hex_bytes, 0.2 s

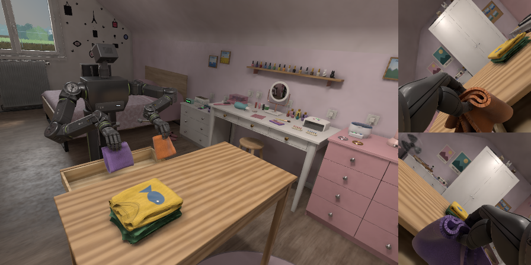R -349 479 902, 35 85 -39, 57 -52 -64, 6, tips 13 31 105, 18 50 106, 2 49 106, -10 42 102, -23 42 92. L -160 479 1070, 35 85 -39, -57 53 64, 7, tips 13 -30 105, 18 -49 107, 3 -49 106, -11 -41 102, -24 -42 92. Base. Camera 1387, 3 37 93, 100 -8 0

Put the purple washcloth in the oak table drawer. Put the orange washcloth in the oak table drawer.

7137D381B8307FF7F8FFF80080080080080080080080080080080080080080080092B82581C7C98007FAFFF800800800800800800800800800800800800800800800800800800
